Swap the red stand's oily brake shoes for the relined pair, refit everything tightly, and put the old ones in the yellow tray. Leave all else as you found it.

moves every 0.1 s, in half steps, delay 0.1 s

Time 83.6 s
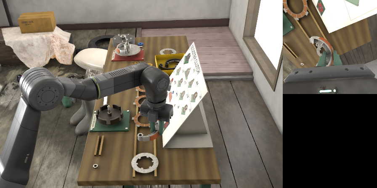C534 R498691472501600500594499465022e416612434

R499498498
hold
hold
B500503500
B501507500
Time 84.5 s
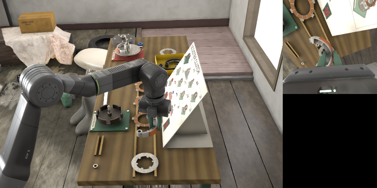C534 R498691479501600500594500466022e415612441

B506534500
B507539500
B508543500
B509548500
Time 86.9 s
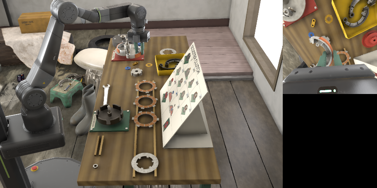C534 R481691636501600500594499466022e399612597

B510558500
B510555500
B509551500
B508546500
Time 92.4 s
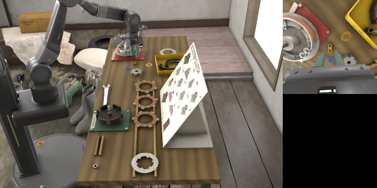C534 R473715666500600500571500429032e395611644

R499502498
R498498501
hold
hold
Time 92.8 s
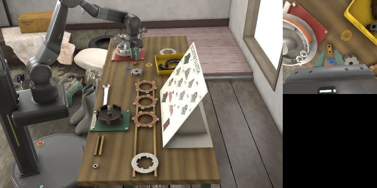C534 R473716666500600500570500428032e395611644

hold
R500498500
hold
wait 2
R497518499500500500497
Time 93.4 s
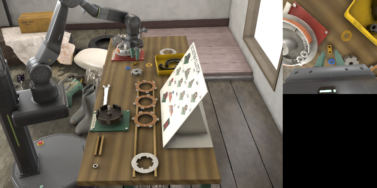C534 R473716666500600500570500428032e395611644

R497536499
R500546500500502500500
R500542500
R497526499
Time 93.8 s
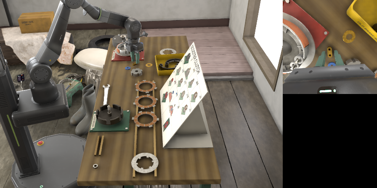C534 R473724666500600500569500428029e399614646

hold
hold
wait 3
R499498498500500500471
hold
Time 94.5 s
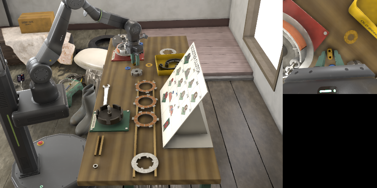C534 R473726666500600500569500428029e399614646

hold
hold
hold
hold
R497488499500502500500
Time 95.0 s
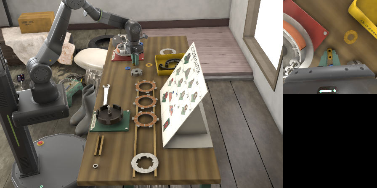C534 R473725666500600500569500428015e399614646

R497470499500504500500
R495446503500518500500
R491426509500538500500
R481416523500554500500
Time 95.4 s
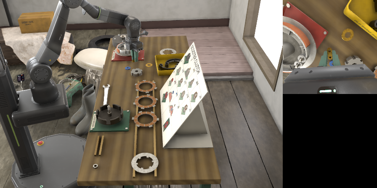C534 R472715667500600500558500418015e395611644

R466422540500562500500
R456442554500564500500
R452468560500564500500
R458492551501554502500
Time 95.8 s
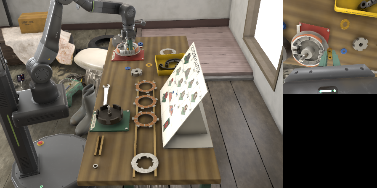C534 R464703677501600500515499401015e386606645

R473512530501536502500
R488516511502518499500
R495510503502506499500
hold
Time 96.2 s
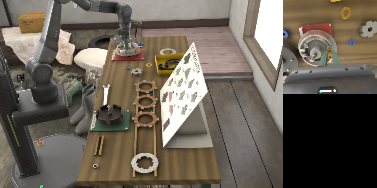C534 R461705682500600500498500400015e385606647

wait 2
R499500498
R499502498
R499506498
R499508498
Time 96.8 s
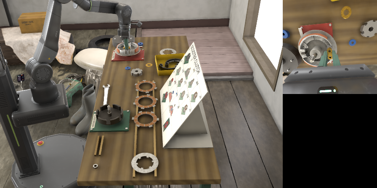C534 R461706682500600500498500400015e385606647

R499508498
R499510498
R499514498
R499516498
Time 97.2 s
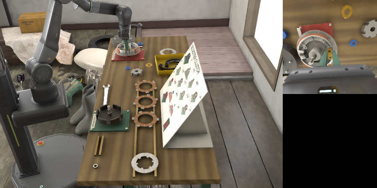C534 R461708682500600500498500400015e386607647

R499522498
R499528498
hold
R499530498
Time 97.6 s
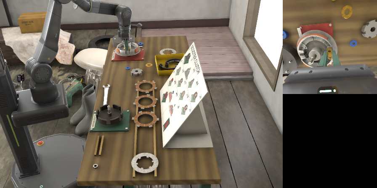C534 R461708682501600501498501400015e386607648

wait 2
R499518498
R499508498
R499502498
R499496498
hold
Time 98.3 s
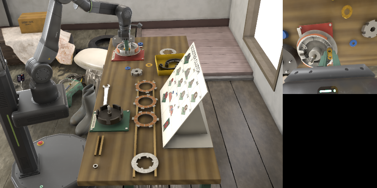C534 R461708682500600500498500400015e386607647

hold
R499496498
hold
R499496498
R499490498
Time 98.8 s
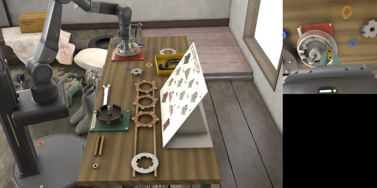C534 R461708682500600500498500400015e385607647

R499482498
hold
R497494499
hold
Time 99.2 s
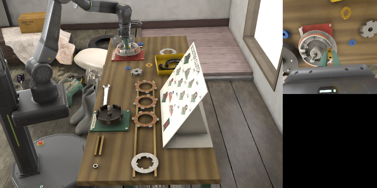C534 R461705682500600500498500400015e385606647

hold
R497500499
R497502499
R499506498500498500500
R499510498
R499512498
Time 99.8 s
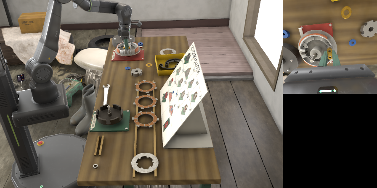C534 R461706682500600500499500400015e385607647

R497512499
R499514498
R499520498
R499528498
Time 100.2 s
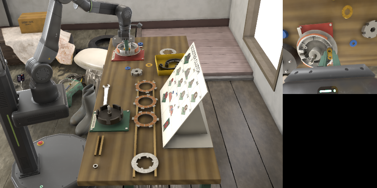C534 R461708682500600500499500400015e386607648

R499534498
R499536498
hold
hold
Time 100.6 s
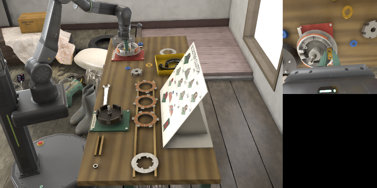C534 R461708682501600501499501400015e386607648

R499522498
R499510498
R499504498
R499498498
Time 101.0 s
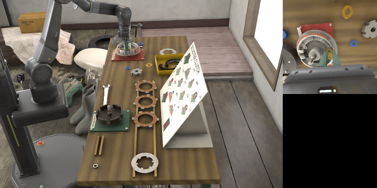C534 R461708682501600501499501400015e385607647

R499496498
hold
hold
R499496498498500501513
hold
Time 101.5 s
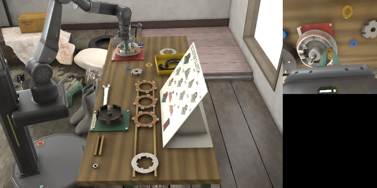C534 R461708682501600500499500400015e385607647

hold
hold
hold
hold
R497488499
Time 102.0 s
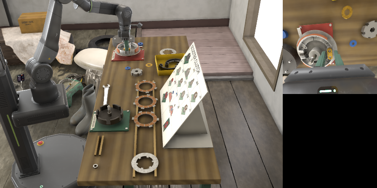C534 R461708682500600500499500400028e386607648

R497470499
R497448508500496500500
R494428523500486500500
R490426546500472500500
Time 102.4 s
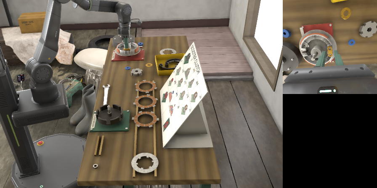C534 R461700683500600500501500400028e383605647

R486440570500460500500
R485462589501452502500
R483476599501448502500
R482486601500446500500
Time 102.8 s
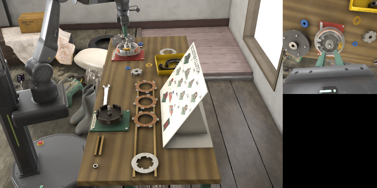C534 R458689699500600500532500405028e382608653

R482494601502446499500
R481502599502448499500
R483508599500448500500
R482514597500450500500
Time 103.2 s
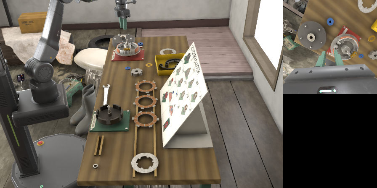C534 R454688721500600500566500425028e384614666

R483522594500452500500
R485526575502460499500
R491532548503474501500
R496526522503488501500
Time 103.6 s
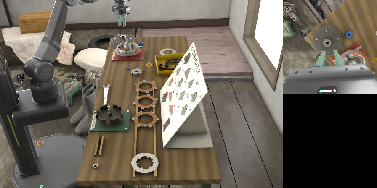C534 R451694740500600499586499450028e386622676

hold
hold
hold
hold
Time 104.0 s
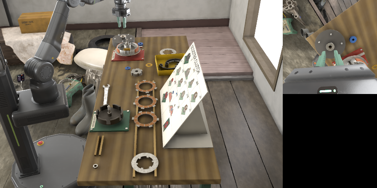C534 R451696742500600500588500453028e386623677

hold
R500498496
hold
R498498496
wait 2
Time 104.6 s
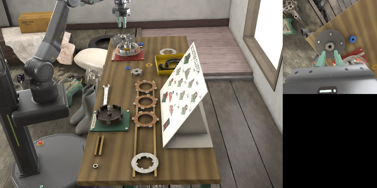C534 R451696741500600500588500452028e386623677

R498516496500500500527
R498534496
R501546497
R501548497
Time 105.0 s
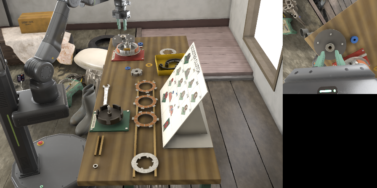C534 R451703741500600500588500452055e387624678

R499548498
R498548496
R499544498
R499536498
